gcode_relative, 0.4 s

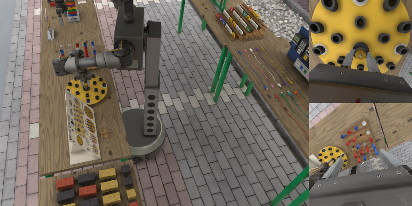R 566 -284 1217, 0 0 -100, 0 -100 0, 110. L 391 75 884, 0 0 -100, -100 -4 0, 37. Base. Camera -73 1506 2343, -3 -66 -75, -100 0 4

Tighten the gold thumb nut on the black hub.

T2 G91 G1 X0.0 Y0.0 Z0.0 A0.0 B0.0 C0.0 S12.8
